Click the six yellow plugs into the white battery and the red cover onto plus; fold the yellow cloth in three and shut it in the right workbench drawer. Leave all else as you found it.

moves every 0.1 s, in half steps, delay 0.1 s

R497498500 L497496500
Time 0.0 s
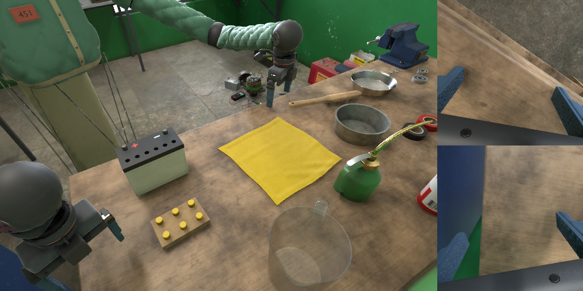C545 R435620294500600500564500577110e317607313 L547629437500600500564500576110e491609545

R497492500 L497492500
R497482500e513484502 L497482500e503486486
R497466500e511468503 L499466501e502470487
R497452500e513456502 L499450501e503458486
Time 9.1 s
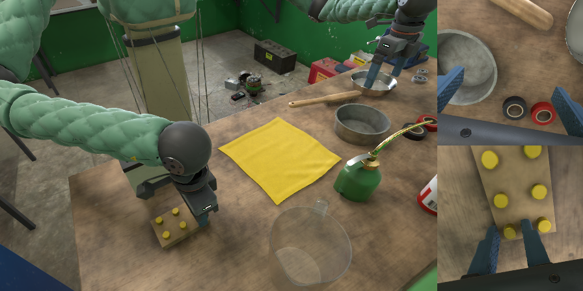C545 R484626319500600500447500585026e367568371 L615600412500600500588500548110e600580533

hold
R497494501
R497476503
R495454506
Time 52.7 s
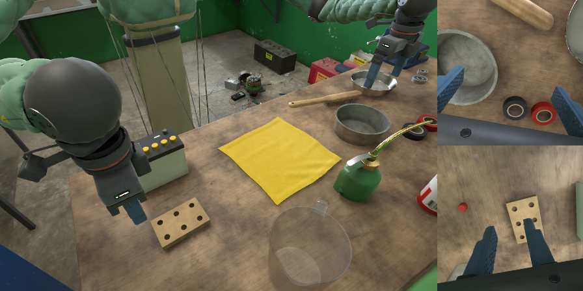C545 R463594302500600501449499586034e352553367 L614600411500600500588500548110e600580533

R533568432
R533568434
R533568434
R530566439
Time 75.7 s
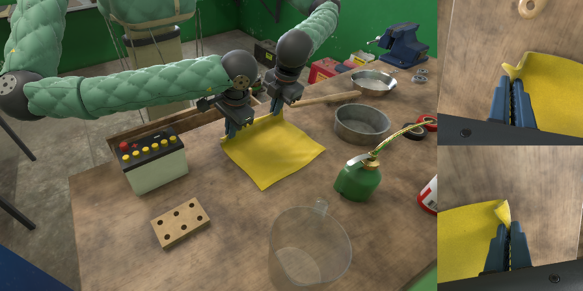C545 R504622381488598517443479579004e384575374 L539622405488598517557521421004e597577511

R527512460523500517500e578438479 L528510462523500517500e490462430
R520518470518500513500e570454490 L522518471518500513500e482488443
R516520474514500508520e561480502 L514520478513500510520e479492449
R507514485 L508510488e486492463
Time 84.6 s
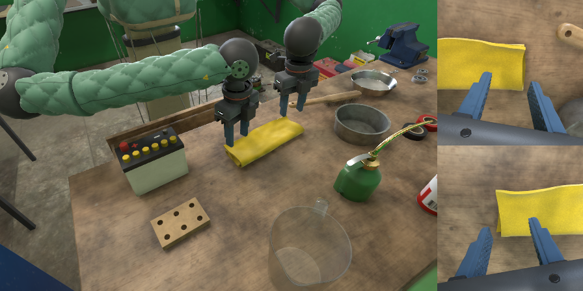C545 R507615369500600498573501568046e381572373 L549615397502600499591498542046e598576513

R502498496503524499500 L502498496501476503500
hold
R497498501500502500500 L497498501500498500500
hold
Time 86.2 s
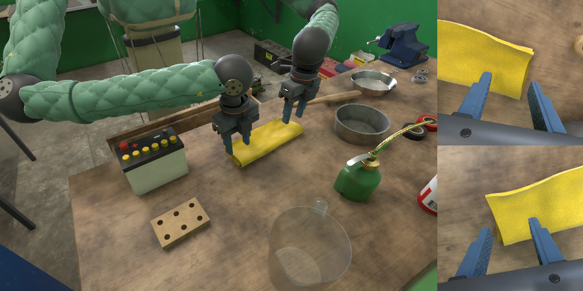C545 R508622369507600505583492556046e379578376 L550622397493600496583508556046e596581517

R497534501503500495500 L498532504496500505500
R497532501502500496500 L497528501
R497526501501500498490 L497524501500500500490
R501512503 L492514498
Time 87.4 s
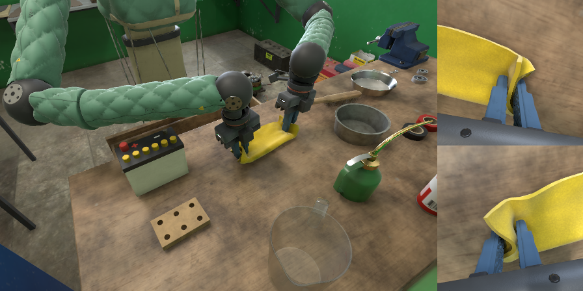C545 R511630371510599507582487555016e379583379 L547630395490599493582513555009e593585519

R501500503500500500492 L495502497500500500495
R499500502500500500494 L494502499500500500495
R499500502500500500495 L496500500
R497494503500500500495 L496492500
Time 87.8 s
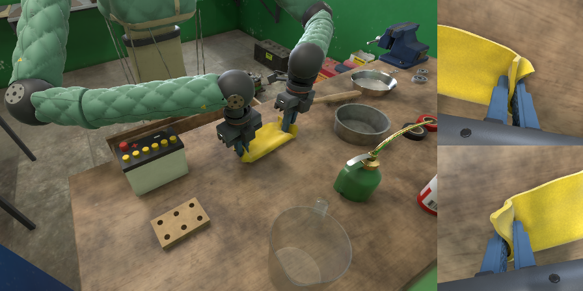C545 R512630371511599507582487556009e380583379 L547630395490599493582512556007e593586518

R497482503500500500495 L496482500
R497468501500500500495 L497466501
R496454500e510480487 L499454502
R494452499 L500452504
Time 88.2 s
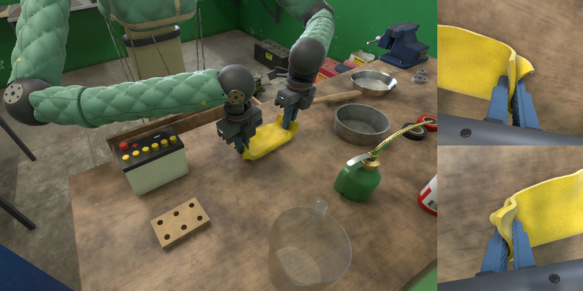C545 R512625371510599507582487556008e380582378 L547625395490599493582512556007e593585518

R494460499 L500460504
R496476500 L498476504
L499490502
hold
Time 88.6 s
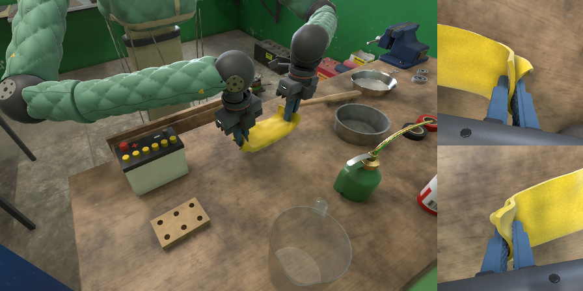C545 R511619371510599507582487556008e380579376 L547619395490599493582512556007e595582517

hold
hold
hold
R481486518500502500500 L485486517
R465476537 L470476537500502500500
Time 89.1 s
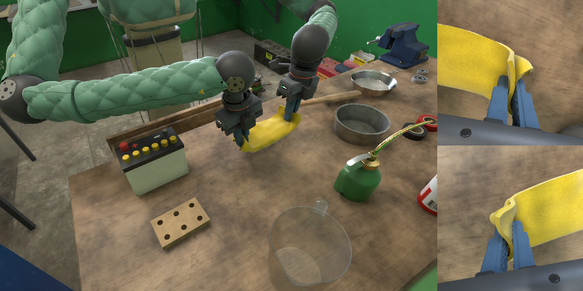C545 R511619371510599507582487556008e380579376 L547619395490599493582512556007e595582517

R446472561500504500500 L451472559500504500500e507498519
R429476578500504500500 L437476575500504500500e506500525
R422486588500504500500 L429484582500506500500
R422494588502506501500 L429492584
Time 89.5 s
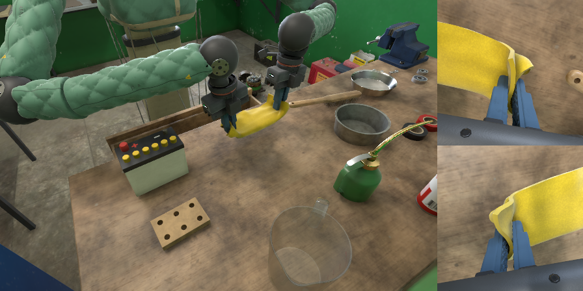C545 R501614383511599506583487554008e370580377 L538615406490599493583512554007e597582523

R423500586501506503500e444512516 L427498583502504501500
R423500586e444510516 L428500581502506501500
R422500588502504501500e442512520 L429500584
R423502590502506501500e443514522 L429502584501504498500
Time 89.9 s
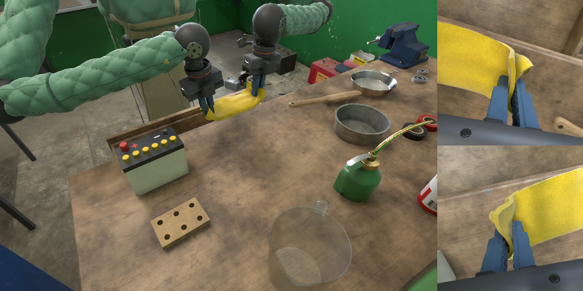C545 R486614401511599506585488552008e357583381 L523614424489599493585513551007e597585530

R428518586500506500500 L430518580501506498500
R435540576500506500500 L439540571502506501500
R456572548 L460570548
R478598525 L480596524
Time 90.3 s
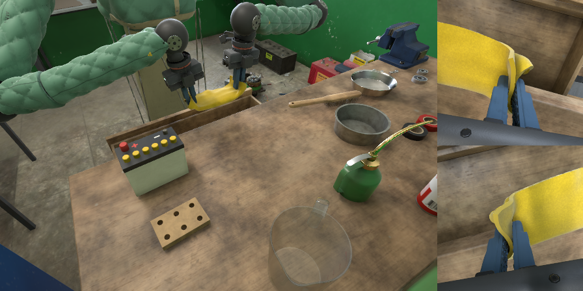C545 R471618419512599506586487549008e345586387 L510618440490599494587512549007e595589537

R494608508 L495610506
R497610501e490528526 L501612503
R498614499e493526525 L501614503e482524520
R497608501e497526525 L498606504e483522514
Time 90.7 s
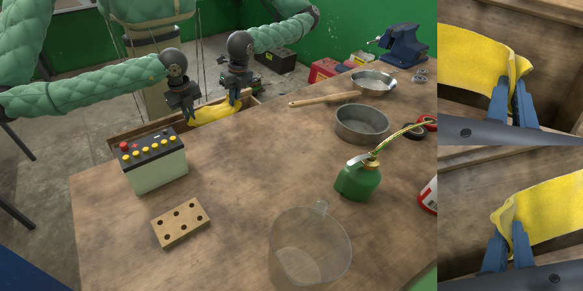C545 R469640422511599506587487548008e339593394 L507640443489599495587512549007e590596545

R497596501 L499594502
R497578501 L499580502
R498562499 L501562503
R498552499500502500516 L501552503498502499517
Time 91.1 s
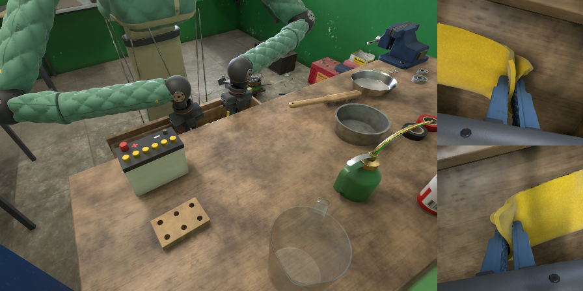C545 R468660422511599506587487548008e338598399 L507660443489599495587512549007e587600548

R496530500 L503530503
R491510496499500502532 L509510504499500497533
R477488487 L523486513
R464468482 L533468519500500500500
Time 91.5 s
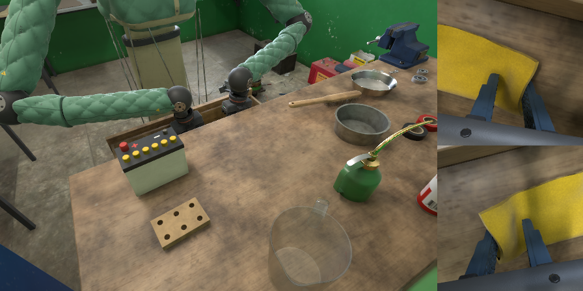C545 R468668421511599506587488548041e338600401 L508668444489599494587512548040e585602550

R464446482 L532448521
R474432486e474464479 L525432518
R484418492e487464476 L516416509
R491410496500500500500e496468476 L507410503
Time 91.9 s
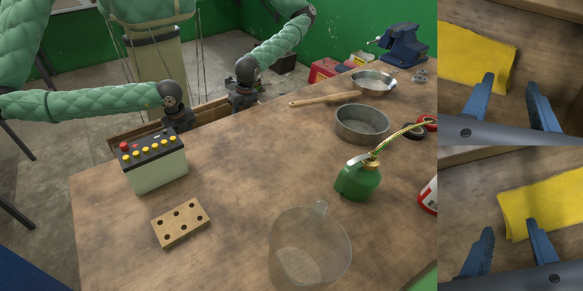C545 R461658418511599506587488548040e331593399 L514658447489599494587512548040e591595555

R496426500e503478479 L501426503
R496448500 L501446503
R497472501 L499472502
hold
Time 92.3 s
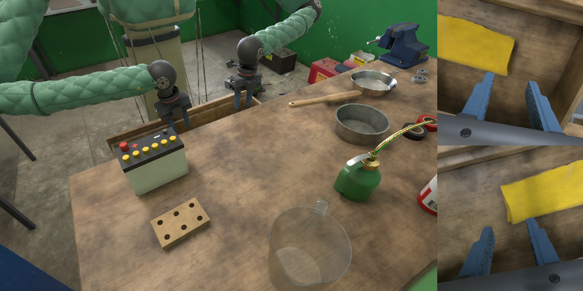C545 R460643417511599506587488548040e329588395 L516643448489599494587512548040e595590553

hold
R499498502 L499498502
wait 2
R501498503 L499498502
R502498501
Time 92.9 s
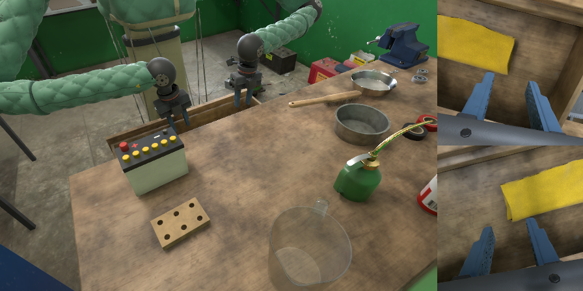C545 R460642417511599506587488548040e330588394 L516641448489599494587512548040e595590553

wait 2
R499498502 L499498502
hold
R494492499 L489496504497500497472
R483480494 L471492511493500490500
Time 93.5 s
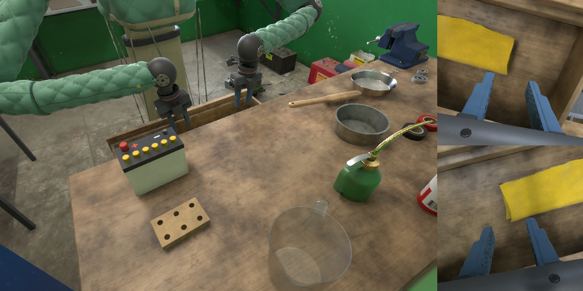C545 R460642417511599506587488548040e330588394 L516642448489599494587512548040e595590553

R467464485 L445486519490500484500e484522477
R452448476 L421480528484498477500
R441438466498500504500 L406480536479498473500
R434436466497500507500 L401488543476498471500
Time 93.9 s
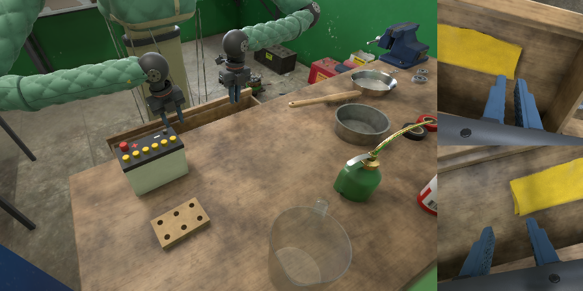C545 R454635414511599506587488548040e323582394 L506639451500599487588507548012e591595550

R434436466494500508500 L406500547472498474500
R436440466493500510500 L410512553469500477500e443556500
R447450471494500513500 L423528553465500480500e449546514
R462462478496500509500 L436550543465500480500e453542525
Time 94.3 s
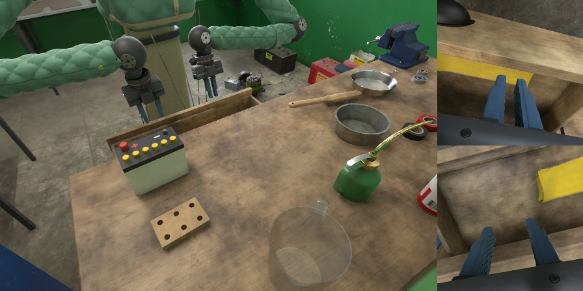C545 R440622406505600502587494548040e312570392 L485639461519593467588500548012e579608548

R479478488497500505500 L458570529466500482500e465530528
R491490496 L483580508472500485500e480514524
L504574491477500487500e493506515
L514548480484502492500
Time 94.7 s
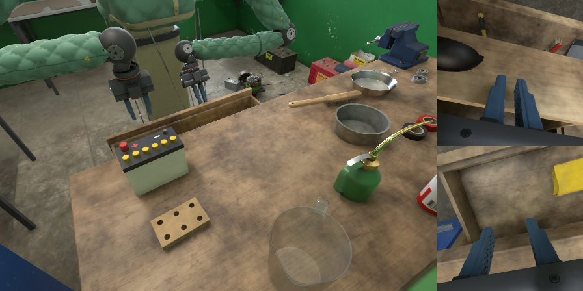C545 R434617403501600500588499548040e309565392 L476653467530579447587500549012e571615554

R501498503 L514526478491502496500
L512506483496500498500
L508500488
L508498488
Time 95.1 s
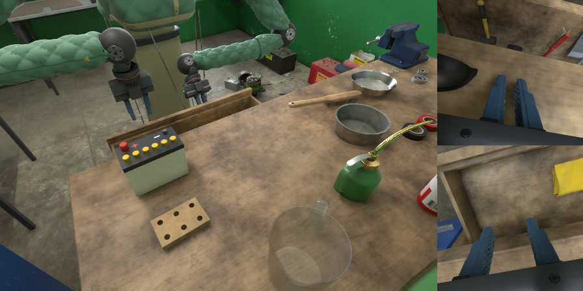C545 R434617403501600500588499548040e309565392 L478660463533573440588500548012e571615554

L510498483498500499500
L517498473496500498500e509492480
L524500463493500497500e511490476
L527500455488500492500e509492480
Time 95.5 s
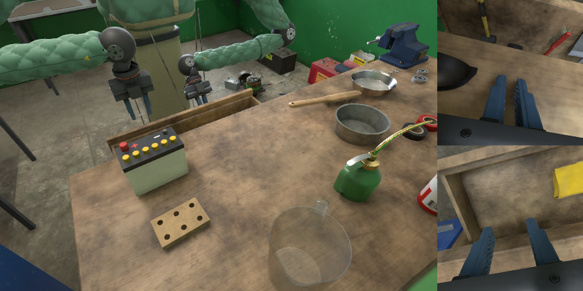C545 R434617403501600500588499548040e309565392 L480661460533573440588500548012e572614553

L535502443483500490500e508494477
L541504429475500487500e510492474
L548506419472500485500e510492469
L553506412470500484500e507492466
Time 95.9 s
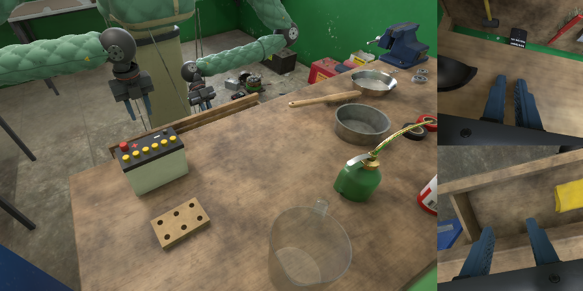C545 R434617403501600500588499548040e309565392 L486661449538563432588500548012e573613549

L553506412472500485500e506494463
L552504416473500483500e504494462
L548504419475500487500e501494463
L546502424483500490500e503494464
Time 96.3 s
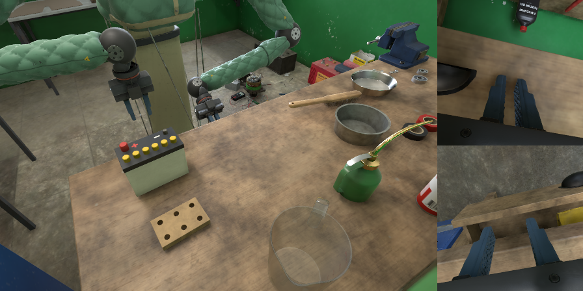C545 R434617403501600500588499548040e309565392 L495662432544543421588500548012e574612542

L542500431490500493500e505492465
L541500435493500497500e505490465
L536498442e506490468
L528498458498500499500e505494476
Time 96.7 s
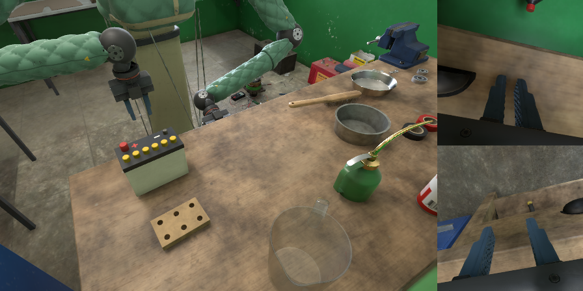C545 R434617403501600500588499548040e309565392 L503663417546532417588500548012e575611535

L520498470e502494481
L517498477e501494483
L516498479
L514498480
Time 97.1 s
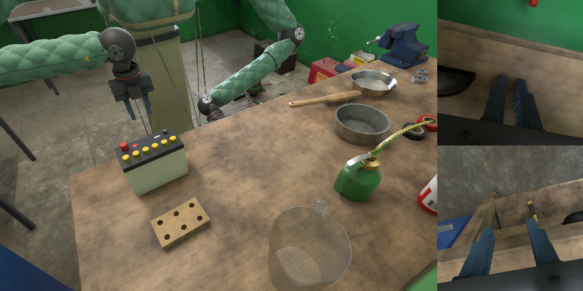C545 R434617403501600500588499548040e309564392 L507663410546531417588500548012e575609532

L512498483
hold
hold
hold
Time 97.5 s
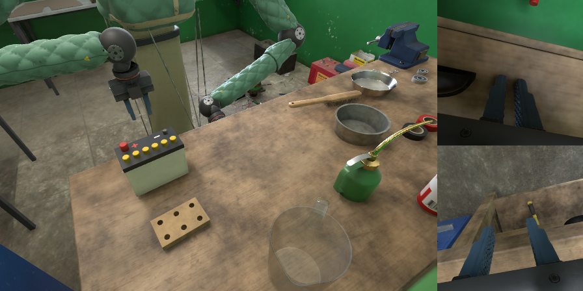C545 R434617403501600500588499548040e309565392 L509663407546531417588500548012e575609531

hold
R503498503
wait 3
L498496510
L487492529502500501540e500502509
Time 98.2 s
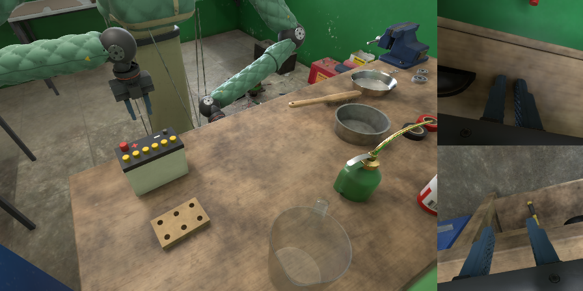C545 R434617403501600500588499548040e309565391 L509663407546531417588500548012e575609531

R501496503 L469488558504500502540e502504521
L459482576504500502540e500506529
L453476584505500504522e498506534
L458474577505500504500e497506531
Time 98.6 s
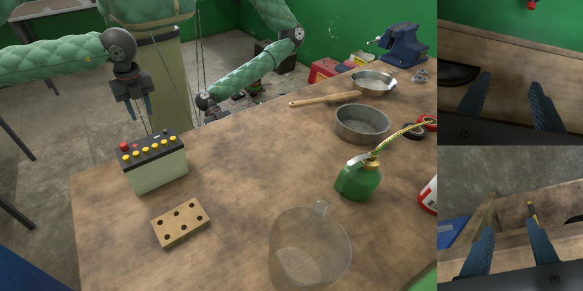C545 R435617403501600500588499548040e309565391 L503661417546533417588499548052e575610536

L467480562505500503500e496506522
L478486543e496506514
L488492521
hold
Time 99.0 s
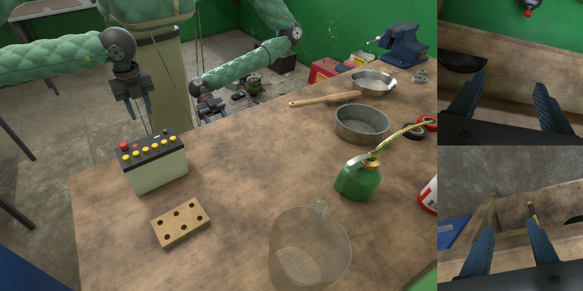C545 R434617403501600500588499548040e309565391 L496657431545537419588500548060e575611542

hold
hold
hold
hold
